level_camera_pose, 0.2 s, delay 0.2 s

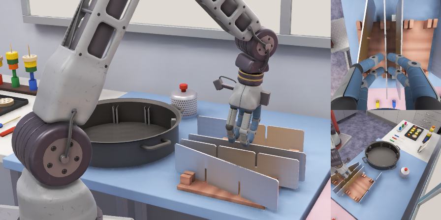R 170 533 1263, -12 99 8, 49 -1 87, 7, tips 18 -12 147, 18 11 146, -18 11 146, -18 -11 146. Base. Camera 656, -1 34 94, 100 3 0
R542633566488599508549499587007t500500500i500500500m500500500r500500500 B500500500

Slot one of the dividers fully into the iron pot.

R542635566488599507549499587007t500499500i500501500m500501500r500499500
